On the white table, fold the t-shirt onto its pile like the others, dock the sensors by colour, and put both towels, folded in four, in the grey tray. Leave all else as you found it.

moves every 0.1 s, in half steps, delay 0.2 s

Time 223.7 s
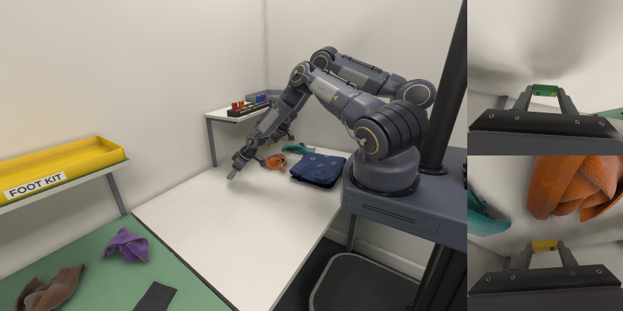C524 R551615550466582546419500441051e597502487 L488623475447582521464500407051e564513444

R569486506 L519498437500492500500
R569488506 L529502436498492501500
R568488505 L536502435498490501500
R570490504 L539504434500490500500
R567492503 L538506437500492500500
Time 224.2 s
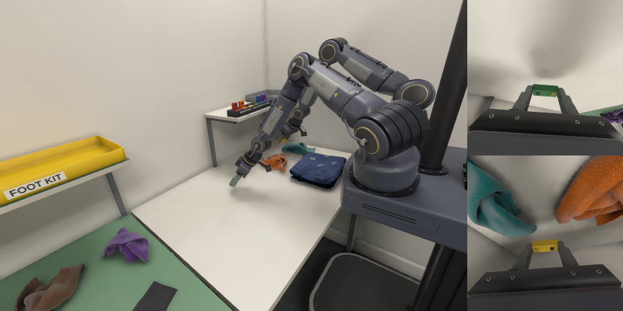C524 R569612552467582546419500441051e609494494 L494624459445582516471500404051e563507441

R565494502 L536510437500492500500
R566494499 L533510441500492500500
R565496497 L525510448500492500500
R569500496e543492518 L516516451500492500500
R568504494 L509526460
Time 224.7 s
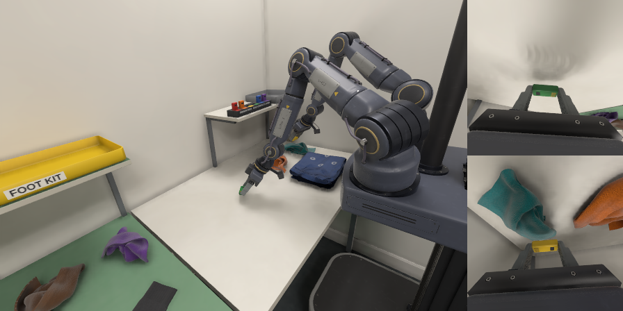C524 R586610553467582546419500441051e622490500 L502626444444582513478500402051e562504439

R569506491 L501534468
R569508489 L499530479
R570512487 L498520488
R567514486 L500508494
R565514484
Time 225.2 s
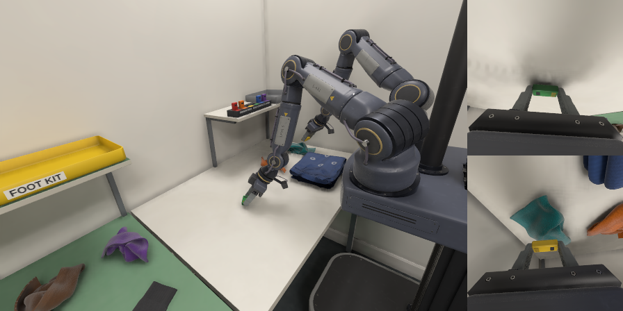C524 R604613551467582546419500441051e634489505 L503633437444582511480500402051e555509439

R559516482
R554520478
R548526476
R547534472
R543544471
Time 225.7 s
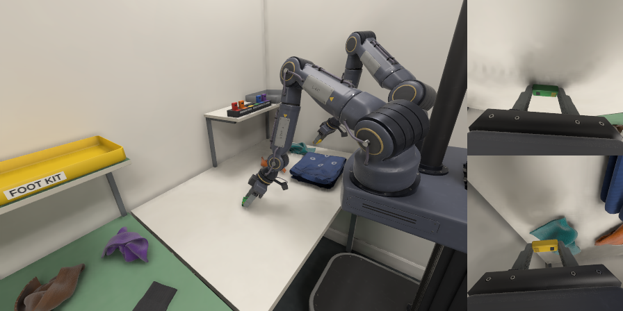C524 R619618547466582546419500441051e642492510 L503633437444582511480500402051e555510439

R537550473
R528550477
R518544480
R510530488
R507520491 L499500498
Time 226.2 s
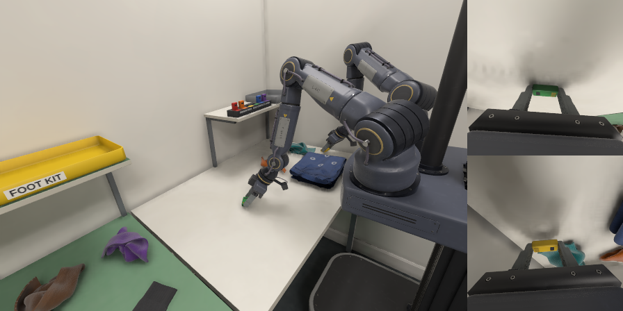C524 R627630541466582546419500441051e643504517 L503633437444582511480500402051e555510439

R502508495
hold
hold
R499498498500500500515 L501498497500500500515
hold
hold
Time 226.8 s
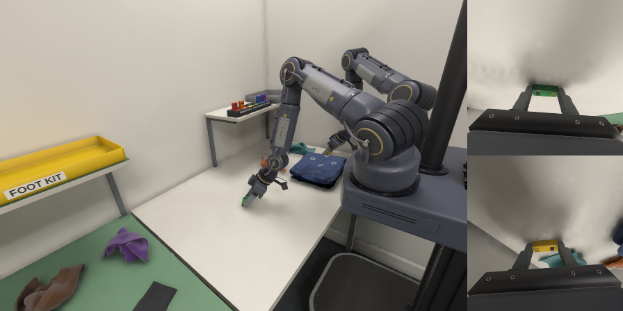C524 R628633540467582546419500441051e643507518 L503633437444582511480500402051e555510439

hold
L499500498
hold
hold
hold
R504490494501500502505 L505490496502500499505
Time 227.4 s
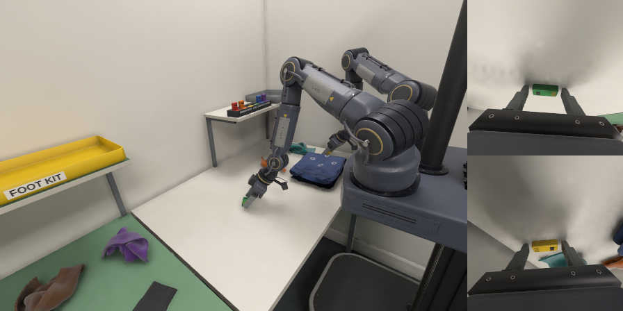C524 R628633540467582546419500441066e643507518 L503633437444582511480500402066e555510439

R508480488 L513480495
R513468482499498498500 L519470495499502498500
R511464479500494494500 L522466496495506498493
R504468483500488487496 L516470498489514493500
R498478490497480482492 L508478499483520489492
R493482494496476478500 L501484502481524488500
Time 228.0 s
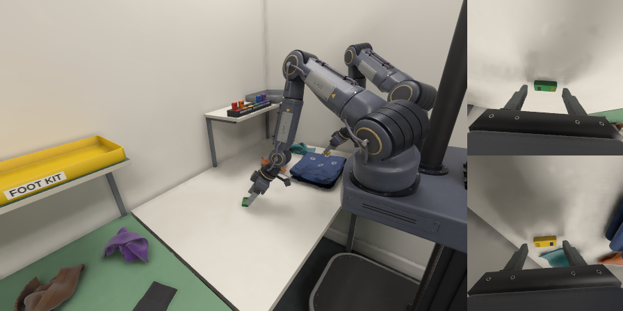C524 R630627537467583545421502439071e644500514 L507627436445583511477498403071e559502437

R494484496495474476491 L500484504481526488500
R492486496495474476500 L500486504480526486500
R493486498497474475500 L496486508480524486497
R491488499497476475500 L496490508481524488500
R491490499495476476497 L495490508482524487500
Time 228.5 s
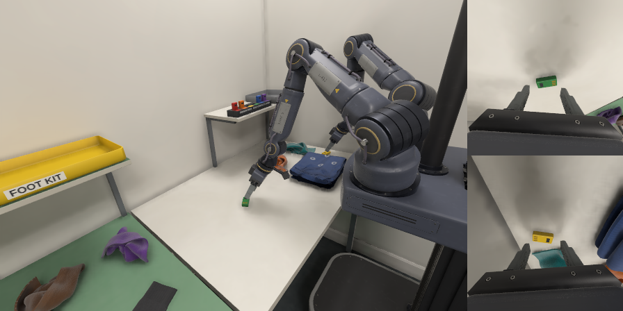C524 R629623536476590536437513423062e638492508 L507623438457590507456486412060e559497433

R492490501496476478500 L494492507482524485500
R492492501496474478500 L496492506480526486497
R491494499496474478500 L495494504481526488500
R491494499497476475497 L495496504481524488500
R493496498497476475500 L496496506481524488500
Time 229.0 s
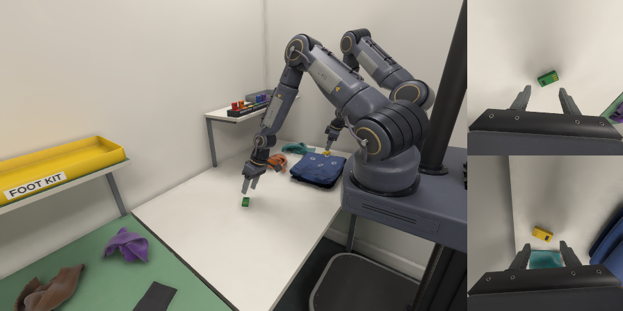C524 R627621536488595528460521411059e632488504 L506621440469595499435478427057e557495431

R493496498496476478500 L498498505481524488497
R497498497496474478500 L500498504481524488500
R496498495496476478497 L499500503481524488500
R496498495497476475500 L499500503480526486500
R494498496497476475500 L501500502482524485500
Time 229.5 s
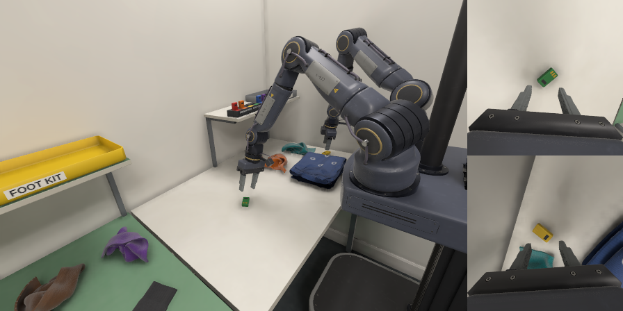C524 R625621536502597524486524404053e626488501 L505621442478597488419475448054e554497431

R494500496495474476500 L501500502482524487500
R496500495496474478497 L501500504481526488496
R497500497496474478500 L501500504481526488500
R499502496498476477500 L501502502480524486495
R497502497498476477500 L501502502480524486500
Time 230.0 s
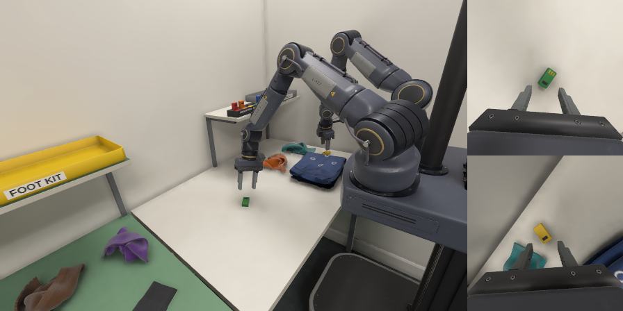C524 R624621535517596523513521403050e619490498 L505621443485596475406478472054e551501432

R497502497495476476497 L501502502481524488500
R496502495495474476500e481516501 L503502503481526488500
R499504496496476478500 L501504504481526488497
R499504496496476478500 L501506502481524488500
R497504497498476477500 L501506502482524487500
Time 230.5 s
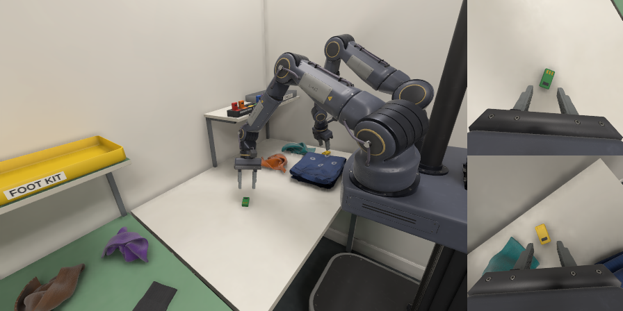C524 R623622535531591525538513408047e613494497 L505622444489591461401487497046e549508435

R496504495499476479500 L503506503483522489500
R498506494497480482497 L503506501486520490500
R499504498498486488500 L502504499489514493500
R499502498499492492500 L500502500494508496500
L500500500497504497500
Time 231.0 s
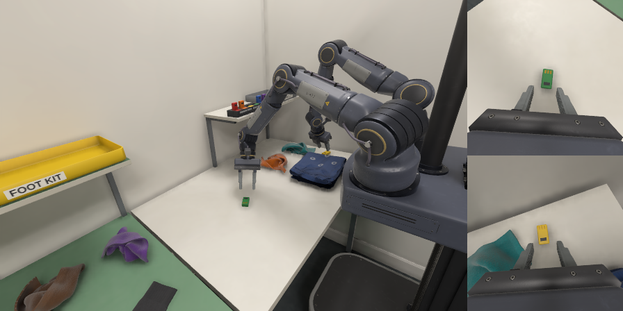C524 R622624534542586530556502417047e606499495 L505624445489586450402498518046e549515437

hold
hold
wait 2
R504502500 L500502496501500502497
R505508502500500500497 L497508493500498500496
R507514506 L496514489498498501500
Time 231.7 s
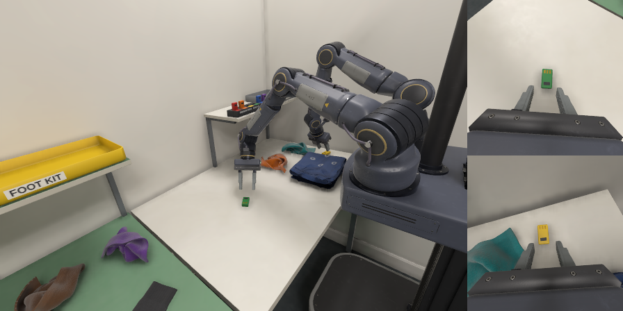C524 R622624534543585531558500419044e605499495 L505624445490585448402500520046e548516438

R508518510501498497500 L493520488498498501500
R511520511 L493522488
R512522510 L494522485498498501500
R514522510 L496522482
R514522508 L496522484500500500500
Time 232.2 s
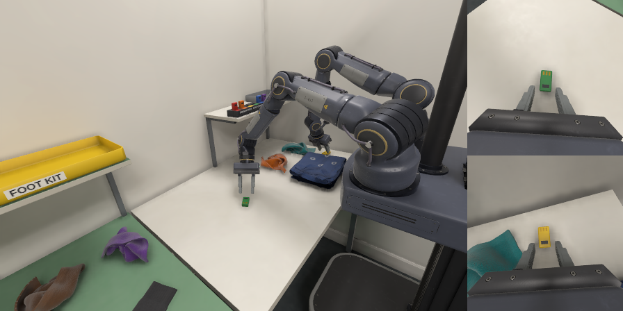C524 R624628537544584532559500419041e604504497 L504629443490584447402500519042e547520438

R510516505502500499500 L499518485
R507510502 L500510489
R504504500 L500504494
hold
hold
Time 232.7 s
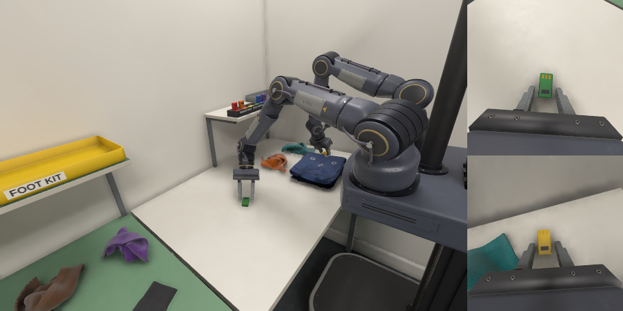C524 R626633539544584532559500419041e602509498 L503633440490584446402500519042e545523438

hold
R499498498500500500460 L502498499500500500460
L502498499500500500460
L502498499500500500460
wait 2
L499500498500500500468
hold
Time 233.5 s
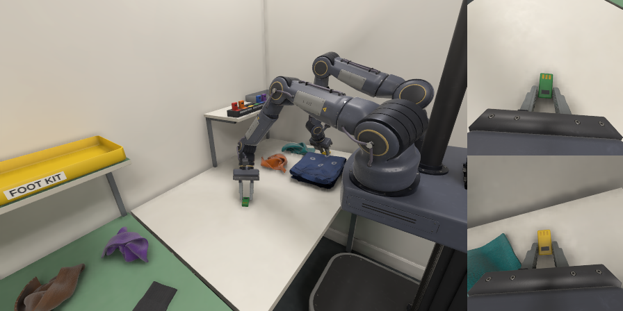C524 R626633539544584532559500419027e603509498 L503633440490584446402500519027e545523438

hold
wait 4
R501492497 L501492497
R501482497 L502482495
R501466497 L506464493
R501454497 L507452491
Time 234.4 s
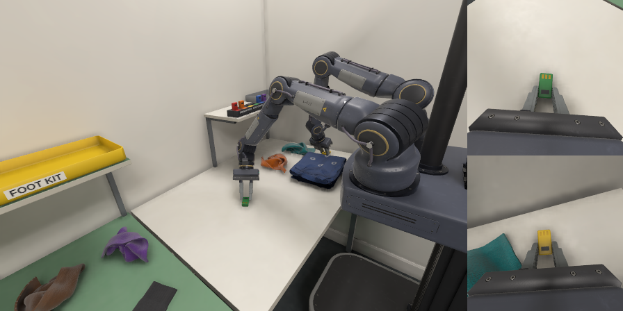C524 R626632539544584532559500419027e603507498 L503632439490584446402500519027e546521437

R499446498500502504500 L508444493505498502500
R499444498500504506500 L506444493510496503500
R497446499500510513500 L506444500515492505500
R495452498501512519500 L507450502519488506500
R493454498502514523500 L510452505524486506500
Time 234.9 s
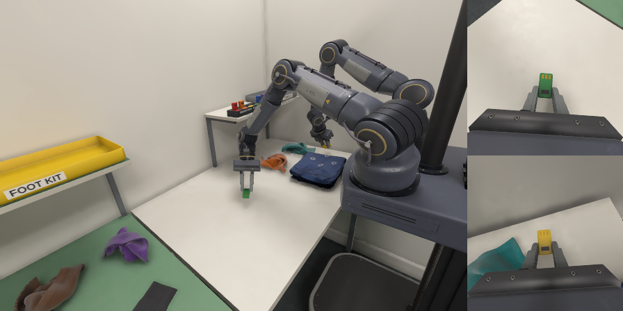C524 R626619539541586531556503417027e611495496 L505619438490587451401497516027e548507434

R490454495502514523500 L511454507524488508500
R486456497500514523500 L512458510524488508500e523446475
R485460499499514522500 L513460512522488509500e521452475
R485462499499514522500 L514460514524488508500e519452471
R482460498499514522500 L516460515524488508500e519452470
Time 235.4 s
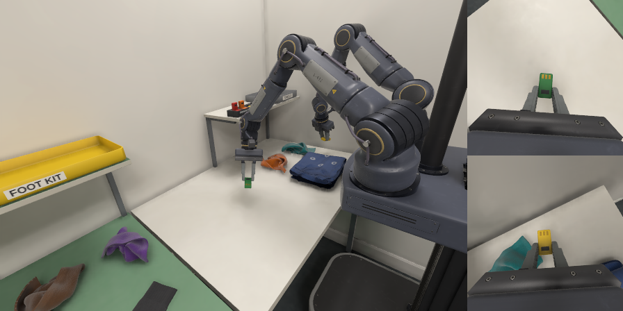C524 R623608539527592527544513411027e625482495 L507608441488594469401488503027e552492426

R482460498500514523500 L518464515524488506500e519458471
R480462499502514523500 L518464519524488506500e521460471
R478464499502514523500 L518464519524488508500e521462471
R477464500501514521500 L518464519524488508500
R475464501499514522500 L520464518524488508500
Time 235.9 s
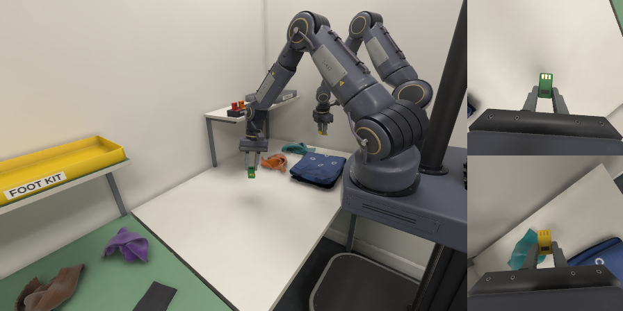C524 R618598539511596525529521407027e638475492 L512598446483598489402482489027e558480418

R475464501499514522500 L520464520522488509500
R475464501500514523500 L521462522522488509500
R474462499502514523500 L522460524524488508500
R474462499502514523500 L521460522524488506500
R472462500500514523500 L521460522524488506500
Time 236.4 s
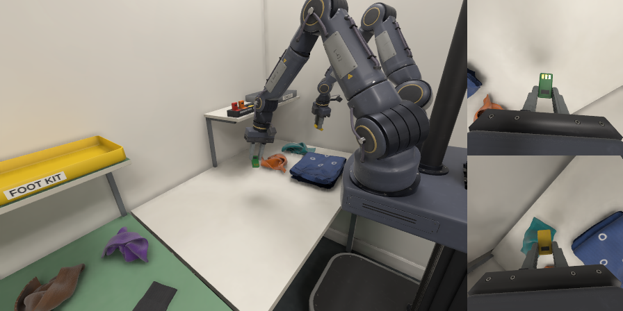C524 R611589539495597525512525404027e647471489 L517589452476597507406479474027e566471411

R475462501500514523500 L519458523524488508500
R475460501501514521500 L519456523524488508500
R472458500501514521500 L520452525524488508500
R473458502500514523500 L520450525522488509500
R475456503500514523500 L521444528522488507500
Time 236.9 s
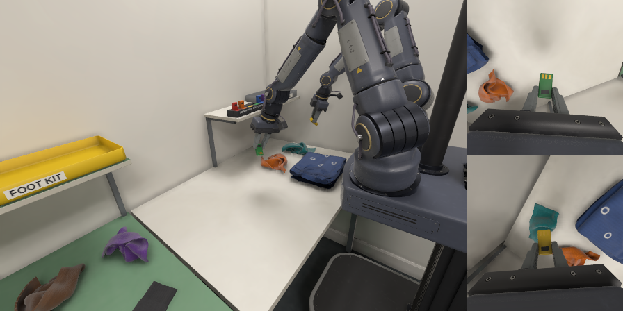C524 R604579540480594527495527404027e654467485 L522578458468592524411480460027e575465405

R475454503502514523500 L522440530522488507500
R473452502502514523500 L520436535522490507500
R473452502500514523500 L521434539522490507500
R474450503500512523500 L521432544520490508500
R474450503501512521500 L522430547520488508500
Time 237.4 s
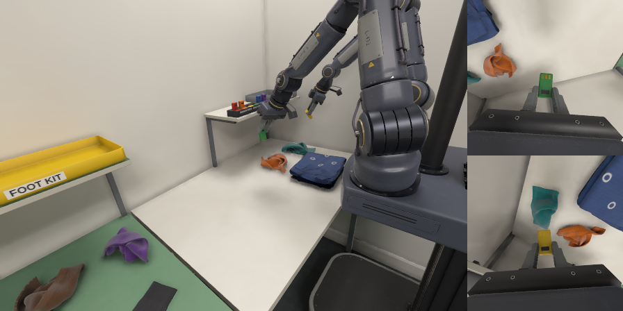C524 R597568541464588531477524406027e661465481 L527563467460583538417483448027e588462399

R474450503501514521500 L520432548522488507500
R469450503502514523500 L518434549522490509500
R470450505500514523500 L516438549522490509500
R472448504500514523500 L515440552522490507500
R470446505502514523500 L514444555522490507500
